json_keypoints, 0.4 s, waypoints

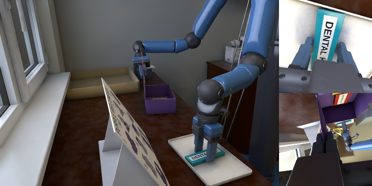R 554 -84 149, -7 82 -57, -100 -6 3, 8. L 380 484 22, 5 2 -100, 36 -93 0, 53. Base. Camera 596 1161 503, -1 -94 -34, -100 3 -5
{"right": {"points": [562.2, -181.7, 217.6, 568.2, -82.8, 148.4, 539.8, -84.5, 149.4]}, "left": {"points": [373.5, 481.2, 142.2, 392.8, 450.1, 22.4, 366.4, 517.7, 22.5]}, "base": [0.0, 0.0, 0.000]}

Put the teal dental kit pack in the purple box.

{"right": {"points": [562.5, -181.6, 217.5, 564.1, -82.8, 148.6, 544.2, -84.0, 149.4]}, "left": {"points": [373.6, 481.4, 142.7, 392.6, 451.7, 22.8, 367.2, 516.5, 23.0]}, "base": [-0.1, 0.0, 0.000]}
